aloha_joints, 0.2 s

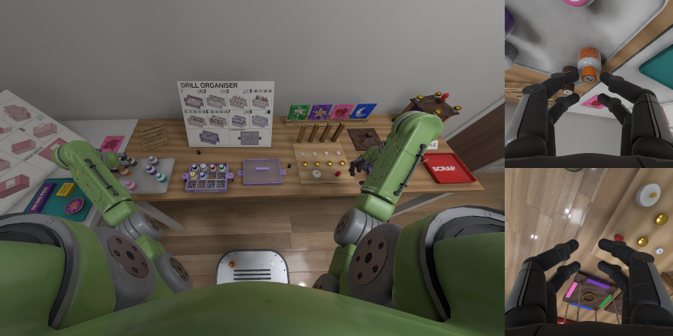R joints 35 -22 95 44 111 158 48, 408 -423 119, 0 0 -100, 88 48 0, 26, tips 18 -21 146, 18 21 147, -18 21 147, -18 -21 147. L joints 45 -4 64 49 36 -95 -76, 509 580 62, 43 25 -87, -50 86 0, 27, tips 18 22 146, 18 -21 146, -18 -21 146, -18 22 146. Torso joints 653. Base. Camera 101 -1 685, 53 -1 -85, -2 -100 0
[0.783, -0.076, 1.117, 0.856, 0.627, -1.661, -1.318, 0.22, 0.018, 0.022, 0.146, 0.018, -0.021, 0.146, -0.018, -0.021, 0.146, -0.018, 0.022, 0.146, 0.606, -0.386, 1.654, 0.764, 1.943, 2.756, 0.833, 0.21, 0.018, -0.021, 0.146, 0.018, 0.021, 0.147, -0.018, 0.021, 0.147, -0.018, -0.021, 0.147, 0.653, 0.000, 0.000, 0.000]

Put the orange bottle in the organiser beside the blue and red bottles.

[0.782, -0.072, 1.113, 0.854, 0.625, -1.657, -1.319, 0.15, 0.018, 0.017, 0.146, 0.018, -0.017, 0.146, -0.018, -0.017, 0.146, -0.018, 0.016, 0.146, 0.606, -0.386, 1.654, 0.764, 1.943, 2.757, 0.833, 0.21, 0.018, -0.021, 0.147, 0.018, 0.022, 0.147, -0.018, 0.022, 0.147, -0.018, -0.021, 0.147, 0.653, 0.000, 0.000, 0.000]
